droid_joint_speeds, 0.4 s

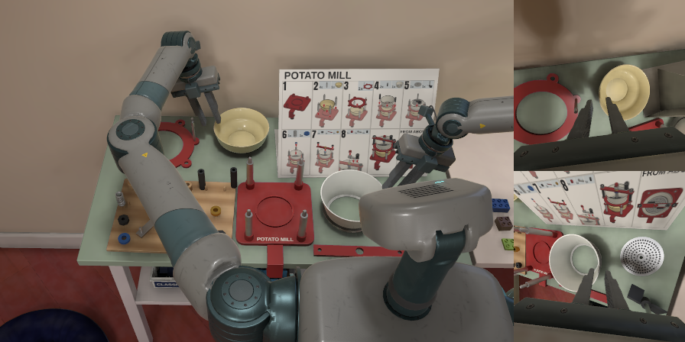R joints 117 37 -125 118 -71 48 -113, 528 -114 109, 0 31 -95, 1 -95 -31, 26. L joints 88 38 -85 51 100 -88 14, 771 366 94, 1 -26 -97, 2 -97 26, 31. Torso joints 615. Base. Camera -299 214 1131, 65 1 -76, 3 -100 1

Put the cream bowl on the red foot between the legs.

[0.00, 0.00, 0.00, 0.00, 0.00, 0.00, 0.00, 0.80, -0.11, -0.03, 0.02, 0.00, -0.04, 0.10, 0.00, 0.75, 0.000, 0.000, 0.000, 0.000]
